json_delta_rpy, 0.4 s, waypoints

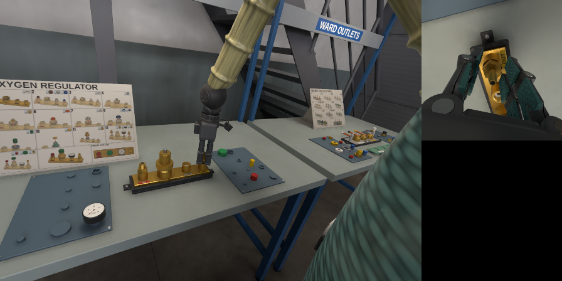R 642 -144 959, 0 1 -100, -76 65 1, 38. Camera 181 255 1334, 66 -60 -45, -61 -78 14

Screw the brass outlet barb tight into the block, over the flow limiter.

{"arm": {"position": {"x": -0.3, "y": 3.2, "z": 0.0}, "rotation": {"roll": 0.0, "pitch": -0.2, "yaw": 20.5}}}
